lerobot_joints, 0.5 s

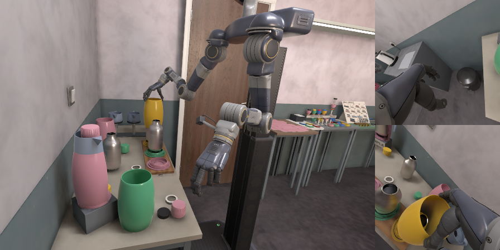R joints 47 38 30 74 23 -102 -80, 383 -561 365, 6 -1 -100, 97 25 5, 96, tips 15 -20 118, 22 111 122, 4 109 122, -12 105 121, -27 102 103. L joints 12 -11 27 111 4 -65 1, 339 419 291, -1 0 -100, -78 -63 1, 58, tips 15 -10 124, 24 -84 125, 6 -84 125, -10 -40 66, -21 -39 59. Torso joints 830. Base. Camera 554 906 635, -28 -92 -29, -96 27 8
{"right_j1.pos": 46.7, "right_j2.pos": 37.6, "right_j3.pos": 29.5, "right_j4.pos": 73.8, "right_j5.pos": 22.9, "right_j6.pos": -102.3, "right_j7.pos": -80.4, "right_grip.pos": 100, "right_thumb_x.pos": 14.9, "right_thumb_y.pos": -19.7, "right_thumb_z.pos": 117.7, "right_index_x.pos": 21.6, "right_index_y.pos": 110.9, "right_index_z.pos": 122.1, "right_middle_x.pos": 4.0, "right_middle_y.pos": 109.3, "right_middle_z.pos": 122.5, "right_ring_x.pos": -12.1, "right_ring_y.pos": 105.5, "right_ring_z.pos": 121.5, "right_little_x.pos": -27.4, "right_little_y.pos": 102.3, "right_little_z.pos": 103.3, "left_j1.pos": 11.8, "left_j2.pos": -10.8, "left_j3.pos": 27.1, "left_j4.pos": 111.3, "left_j5.pos": 4.0, "left_j6.pos": -64.9, "left_j7.pos": 1.5, "left_grip.pos": 61, "left_thumb_x.pos": 14.8, "left_thumb_y.pos": -10.2, "left_thumb_z.pos": 124.3, "left_index_x.pos": 23.9, "left_index_y.pos": -83.6, "left_index_z.pos": 125.3, "left_middle_x.pos": 6.2, "left_middle_y.pos": -83.7, "left_middle_z.pos": 124.9, "left_ring_x.pos": -9.7, "left_ring_y.pos": -40.4, "left_ring_z.pos": 65.7, "left_little_x.pos": -21.1, "left_little_y.pos": -38.9, "left_little_z.pos": 59.5, "t1.pos": 829.8, "forward.pos": 0.0, "left.pos": 0.0, "turn_left.pos": 0.0}

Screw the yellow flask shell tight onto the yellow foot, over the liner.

{"right_j1.pos": 53.9, "right_j2.pos": 41.1, "right_j3.pos": 23.9, "right_j4.pos": 49.1, "right_j5.pos": 23.5, "right_j6.pos": -98.3, "right_j7.pos": -105.9, "right_grip.pos": 100, "right_thumb_x.pos": 14.7, "right_thumb_y.pos": -16.1, "right_thumb_z.pos": 118.6, "right_index_x.pos": 21.4, "right_index_y.pos": 106.5, "right_index_z.pos": 123.1, "right_middle_x.pos": 4.0, "right_middle_y.pos": 109.2, "right_middle_z.pos": 122.5, "right_ring_x.pos": -12.2, "right_ring_y.pos": 105.3, "right_ring_z.pos": 121.5, "right_little_x.pos": -28.0, "right_little_y.pos": 104.3, "right_little_z.pos": 102.0, "left_j1.pos": 11.8, "left_j2.pos": -10.9, "left_j3.pos": 27.1, "left_j4.pos": 111.3, "left_j5.pos": 4.0, "left_j6.pos": -64.9, "left_j7.pos": 1.5, "left_grip.pos": 61, "left_thumb_x.pos": 14.6, "left_thumb_y.pos": -10.2, "left_thumb_z.pos": 124.3, "left_index_x.pos": 23.8, "left_index_y.pos": -83.3, "left_index_z.pos": 125.3, "left_middle_x.pos": 6.2, "left_middle_y.pos": -84.3, "left_middle_z.pos": 124.9, "left_ring_x.pos": -9.7, "left_ring_y.pos": -40.5, "left_ring_z.pos": 65.8, "left_little_x.pos": -20.8, "left_little_y.pos": -38.9, "left_little_z.pos": 59.5, "t1.pos": 829.8, "forward.pos": 0.0, "left.pos": -0.1, "turn_left.pos": 0.0}
